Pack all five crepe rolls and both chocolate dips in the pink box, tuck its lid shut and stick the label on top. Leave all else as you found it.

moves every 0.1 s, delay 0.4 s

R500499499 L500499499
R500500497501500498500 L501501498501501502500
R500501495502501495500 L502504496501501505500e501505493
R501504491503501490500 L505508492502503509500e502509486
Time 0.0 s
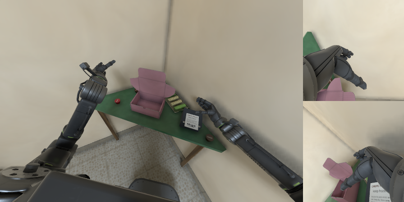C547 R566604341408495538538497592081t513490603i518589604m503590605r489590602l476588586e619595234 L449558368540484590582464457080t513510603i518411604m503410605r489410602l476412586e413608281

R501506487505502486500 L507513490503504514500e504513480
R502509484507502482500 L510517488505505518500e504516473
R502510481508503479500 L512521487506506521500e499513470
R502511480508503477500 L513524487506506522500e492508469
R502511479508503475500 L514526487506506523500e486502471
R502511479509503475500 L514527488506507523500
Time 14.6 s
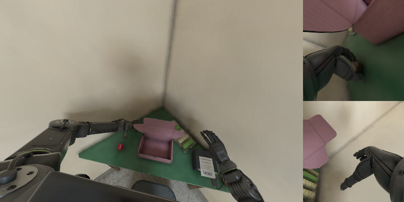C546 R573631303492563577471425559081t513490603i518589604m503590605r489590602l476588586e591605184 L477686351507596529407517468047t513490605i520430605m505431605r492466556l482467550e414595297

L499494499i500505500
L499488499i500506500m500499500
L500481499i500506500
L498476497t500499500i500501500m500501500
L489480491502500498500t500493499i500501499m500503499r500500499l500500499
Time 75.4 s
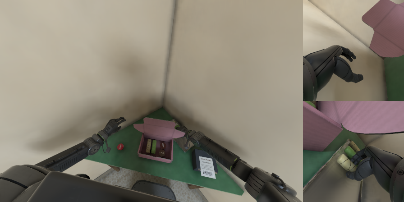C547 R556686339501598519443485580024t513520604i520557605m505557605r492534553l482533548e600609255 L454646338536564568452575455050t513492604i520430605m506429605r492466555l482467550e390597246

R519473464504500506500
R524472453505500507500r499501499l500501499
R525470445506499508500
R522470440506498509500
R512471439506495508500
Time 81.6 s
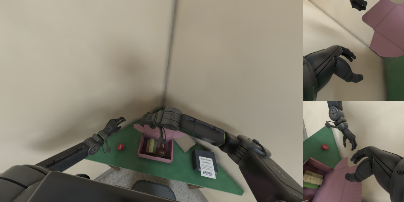C547 R499616322503598522409494540038t512514604i520564605m505565605r491534555l482533550e588591285 L454646338536564568452575455050t513492604i520430605m506429605r492466555l482467550e391597246

R530539554492514495500
R532545549492513495500
R534551543493513496500
R537555536494513496500
R539558527495512497500
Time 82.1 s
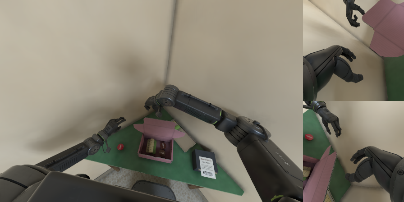C547 R506618346513599509418506557038t512514604i520564605m505565605r491534555l482533550e583583292 L454646337536564568452575455050t513492604i520430605m506429605r492466555l482467550e391597246

R541561518496512497500
R543562509498512497500
R544563501499511498500
R544563493501510498500
R543562487501510499500
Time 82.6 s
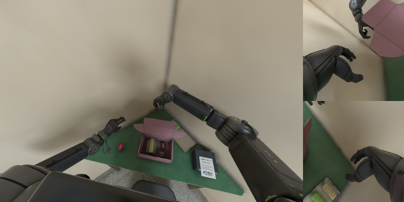C547 R520638362518598496430516570038t512514604i520564605m505565605r491534555l482533550e577587292 L454646337536564568452575455050t513492604i520430605m506429605r492466555l482467550e391597246

R538556484502508499500
R532548484502507499500
R522537486
R514526490
R507516493501501500500
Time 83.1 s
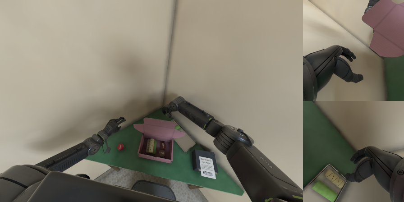C547 R536663362519598492442518579038t512514604i520564605m505565605r491534555l482533550e579596286 L454646337536564568452575455050t513492604i520430605m506429605r492466555l482467550e391597246

R504507497501501500500
hold
hold
hold
R500507498
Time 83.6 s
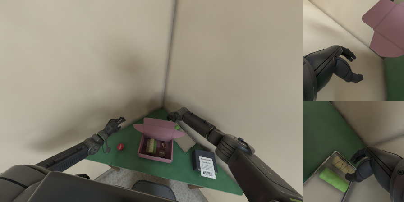C547 R543676358520598492446518582038t512514604i520564605m505565605r491534555l482533550e580600282 L454646337536564568452575455050t513492604i520430605m506429605r492466555l482467550e391597246

R499514498500499500500
R499521498
R499522498
R500519498
R500514498
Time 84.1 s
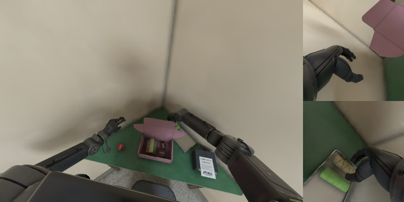C547 R544678358520598492446517583038t512514604i520564605m505565605r491534555l482533550e579601282 L454646337536564568452575455050t513492604i520430605m506429605r492466555l482467550e390597246

R501509498
hold
R501501499
hold
hold
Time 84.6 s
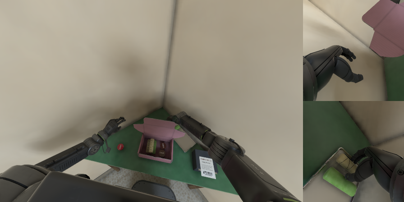C547 R543685358520598492446517582038t512514604i520565605m505565605r491534555l482533550e573603282 L454646337536564568452575455050t513492604i520430605m506429605r492466555l482467550e391597246

hold
R500500499t500501500m500498499
Rt500505500i500496500m500495499
R500501500m500495500
R500501500i500496500m500496500
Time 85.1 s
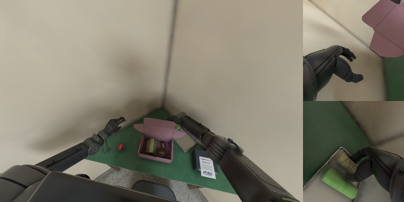C547 R543685358520598492446517582038t512514604i520565605m505565605r491534555l482533550e573603282 L454646337536564568452575455050t513492604i520430605m506429605r492466555l482467550e391597246

R500501501t500504500i500496500m500496500
Ri500496500m500495500
R499499500t500503500i500496500
R500498500t500499500i500501500m500501500
R500494499t501505499i499499500m500499499l500500499
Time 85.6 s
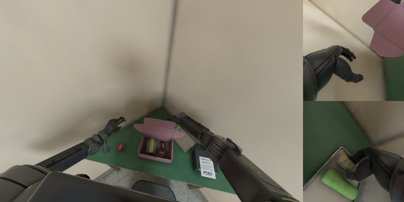C547 R543686358520598492446517582029t512519604i520560605m505559605r491534555l482533550e571603283 L454646337536564568452575455050t513492604i520430605m506429605r492466555l482467550e391597246

R501488499t501507499r500500498l501500498
R501480498i499497500m500497499
R500473499m500497499r500500498l501500498
R496466500499500502500t500504499i500496499m500496499r500500498l500500498
R490460501498501504500i500496499r500500498l500500498
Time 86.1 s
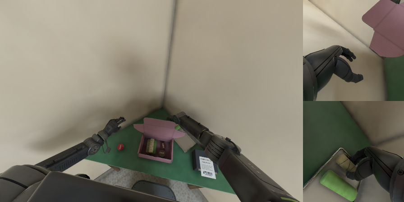C547 R543685359520598492446517582025t513520604i520559605m506558605r491534555l482533549e572602283 L454646337536564568452575455050t513492604i520430605m506429605r492466555l482467550e391597246

R482451502496501507500t500505499r500500498e514485508
R476443503495502509500
R471438502494501510500
R469436501493501511500r500501499l500501499
R467435499493501512500
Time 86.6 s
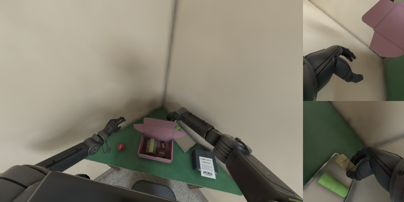C547 R540672359517598491446517582023t513521604i520557605m506556605r492534551l482533546e579599283 L454646337536564568452575455050t513492604i520430605m506429605r492466555l482467550e390597246

R466435497493501513500
R465436493493501513500
R465437490493501513500
R464439486493501514500e499485509
R464440482494501514500
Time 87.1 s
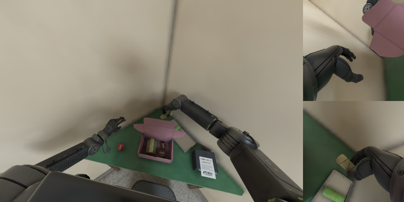C547 R527647360502598482445516582023t513521604i520557605m506556605r492535550l482534545e581592287 L454646337536564568452575455050t513492604i520430605m506429605r492466555l482467550e390597246

R464443475495500514500
R465446468496499514500
R466452461497498514500e509496498
R467457454498498515500e513497496
R470465446499496514500e516501492
